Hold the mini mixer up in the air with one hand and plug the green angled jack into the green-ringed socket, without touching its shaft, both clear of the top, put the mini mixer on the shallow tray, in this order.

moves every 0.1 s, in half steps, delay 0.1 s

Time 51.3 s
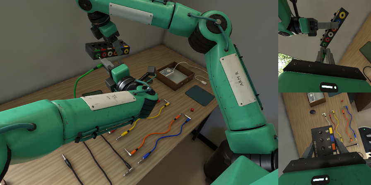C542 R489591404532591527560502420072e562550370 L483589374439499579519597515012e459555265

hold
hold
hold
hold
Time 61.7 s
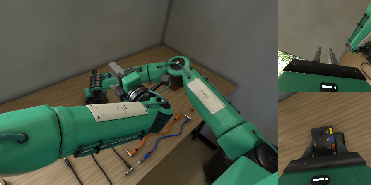C542 R459682424478588543589500546072e556597386 L492584362442497581518597516024e460550261

L498498499
hold
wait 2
R502500496499500497500
R502492496
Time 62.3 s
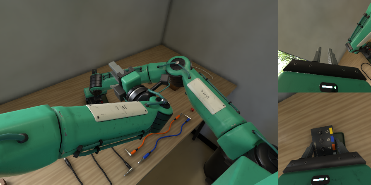C542 R459682424478588543589500546072e556597386 L492584362442497581518597516024e459550261

R503484493498502499500
R506478490
R512482486498504499500
R519492480496506498500
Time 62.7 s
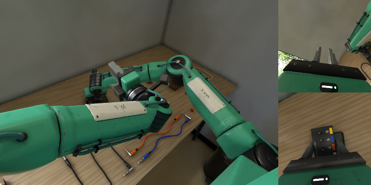C542 R460680423479588542589500545072e557596387 L491585362442497581518597516024e460550260

R520502478497506497500
R518504482497504497500
R512506486
R506510490498502499500
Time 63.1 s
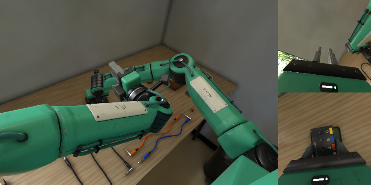C542 R464681419482589541591499542072e559595387 L492584362442497581518597516024e460550260

R502512494e489506495 L500498496
R502508496
R502502496
hold
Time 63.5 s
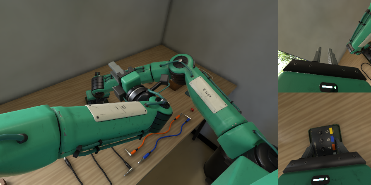C542 R464683419482590540591499541072e558595387 L492584362442497581518597516024e459550260

hold
R501504498503500499512
hold
hold
hold
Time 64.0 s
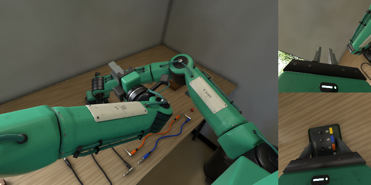C542 R464684419482590541591499541084e558596387 L492584362442497581518597516024e459550260

R502492494500500500500
R504484491
R505470487
R507456483
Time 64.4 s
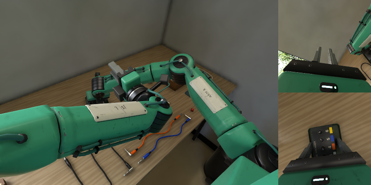C542 R465683418483590541591499541084e559595387 L492584362442497581518597516024e459550260

R508440480
R506430481e512464498
R504422486e510460496
R503418493e509462495
